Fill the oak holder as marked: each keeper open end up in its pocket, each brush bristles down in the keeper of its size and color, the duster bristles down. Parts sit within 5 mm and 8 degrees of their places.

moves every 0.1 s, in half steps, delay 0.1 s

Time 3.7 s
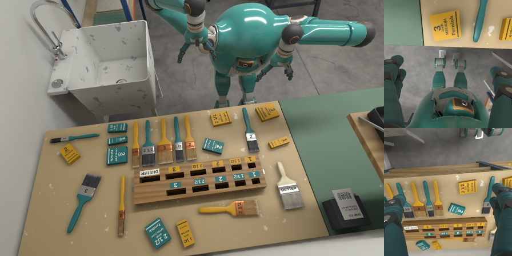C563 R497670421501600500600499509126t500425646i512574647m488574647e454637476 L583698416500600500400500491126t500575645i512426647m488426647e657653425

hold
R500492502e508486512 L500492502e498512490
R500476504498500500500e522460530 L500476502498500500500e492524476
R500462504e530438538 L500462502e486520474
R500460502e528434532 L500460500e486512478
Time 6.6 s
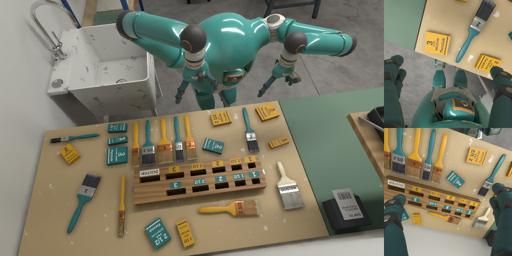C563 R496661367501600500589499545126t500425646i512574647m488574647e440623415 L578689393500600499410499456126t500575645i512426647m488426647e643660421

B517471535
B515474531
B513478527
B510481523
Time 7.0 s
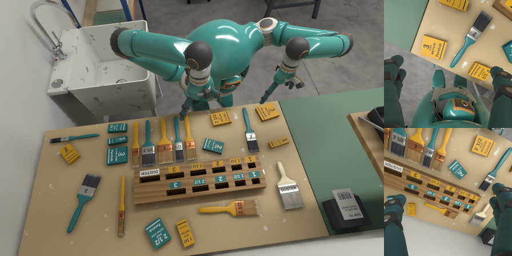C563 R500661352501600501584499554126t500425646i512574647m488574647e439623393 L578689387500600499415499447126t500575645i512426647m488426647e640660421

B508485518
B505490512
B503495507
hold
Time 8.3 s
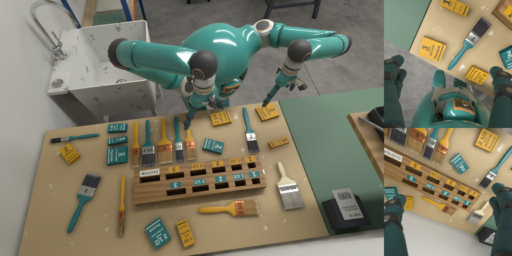C563 R501662345501600500580500560126t500427646i512572647m488572647e438624379 L580689385500600499419499441126t500573646i512428647m488428647e639659423

R466534446494440504500t500509499i500490499m500490499e470554444 L574510568498460500500t500491500i500511500m500511500e551462626
R464540442494428504500t500507500i500489500m500489500e470556450 L584512580498450502500t500493500i500511500m500511500e551480638
R462540440494424506500t500506500i500489500m500489500e474550460 L584516584498448502500t500494500i500511500m500511500e543502638
R460544436494424508500t500506500i500495500m500495500e480536480 L586520586498448502500t500494500i500511500m500511500e533514642
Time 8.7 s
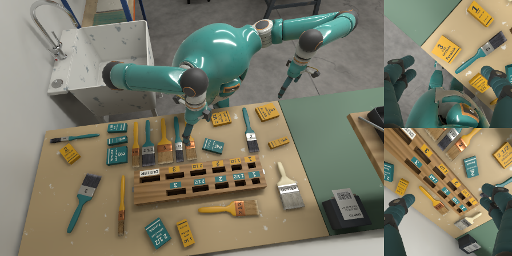C563 R496667335500600497555503584102t500440646i512558647m488558647e431636367 L593691396500600497434498425101t500560646i512442647m488442647e650653448

R460544434496426508500t500506500i500496500m500496500e484516500 L584520586500450500500t500494500i500511500m500511500e517516644
R458546434496428508500t500505500i500500499m500500499e488514500 L583522590502452500500t500493500i500511500m500511500
R456548432496430510500t500502501i500494500m500494500e488516496 L581524590502452500500t500492500i500511500m500511500
R456550430498432510500t500500499i500498500m500498500e490524484 L579526590502452502500t500491500i500512500m500512500
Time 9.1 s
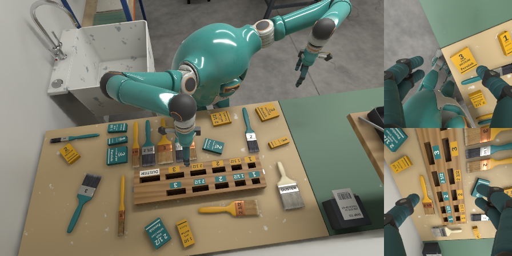C563 R486678319499600492494508600085t500448646i512550647m488550647e427642364 L614696417500600496472496404077t500552646i512457647m488457647e654656480

R458550428500432510500t500501499 L577528592502450500500t500491500i500511500m500511500
R460552428500434510500t500510500i500492500m500492500 L575530592504446500500t500491500i500505500m500505500
R460554428500434510500t500503500i500501500m500501500 L571530592504444500500t500490500i500504500m500504500
R460552428502434510500i500502500m500502500 L565530590504448500500t500489500
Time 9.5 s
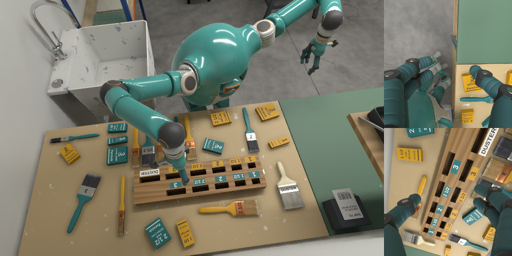C563 R477689303497600491446506584078t500451645i512546647m488546647e426648359 L630702437500600497510497401055t500541646i512469647m488469647e644659511

R460552430504434510500 L554530584504456500500t500495499i500507499m500507499
R462554430504434510500 L540524566504470500500t500497499i500501499m500501499
R464556428506434510500 L526518548504484498500t500497500i500499500m500499500
R466554430506432508500 L514510524502494498500
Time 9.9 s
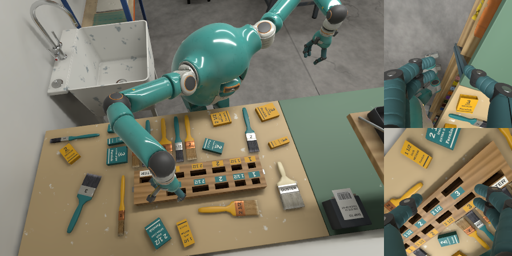C563 R468701288495599491412500548079t500451646i512548647m488548647e427657352 L642708454499600499542499409042t500532645i512474646m488474646e629659528

R468554432508432508500
R470552434508432508500e530560454
R474552436508432508500 L500500500
R476552438508434508500
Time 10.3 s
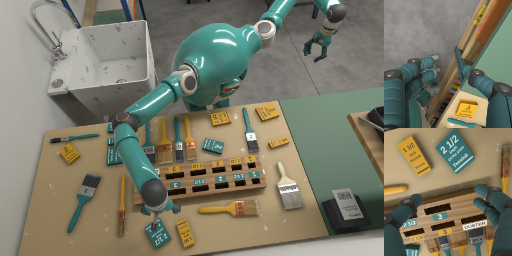C563 R461713273493600494400493499079t500451645i512548647m488548647e432672341 L644710457500600500544500410041t500530646i512471647m488471647e627658530

R478556438510438506500
R482562440510446504500
R486562448506458504500
R490556464504476504500
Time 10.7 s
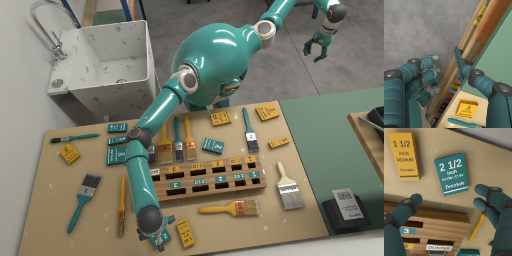C563 R456725259492600498411491455079t500451645i512548647m488548647e443682332 L644710458500600500544500410041t500529646i512471647m488471647e626659530

R494546480502490502500
R498526490
hold
hold
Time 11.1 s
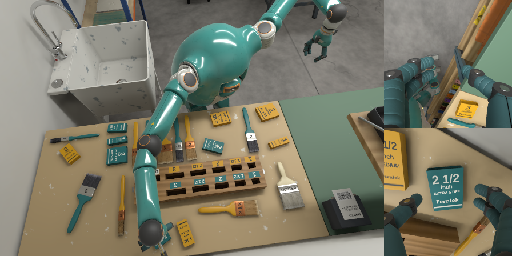C563 R454735254490600499417491445079t500451645i512548647m488548647e450686328 L644710458500600500544500410041t500529646i512471647m488471647e627659530

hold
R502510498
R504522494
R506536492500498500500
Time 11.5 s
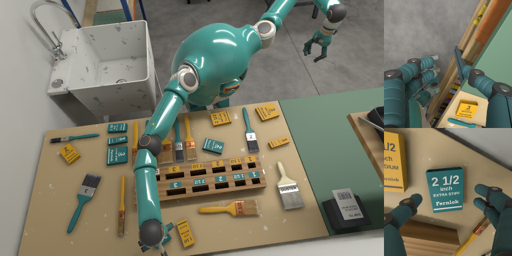C563 R454737254490600499417491445079t500451645i512548647m488548647e450686328 L644710458500600500544500410041t500529646i512471647m488471647e627659530

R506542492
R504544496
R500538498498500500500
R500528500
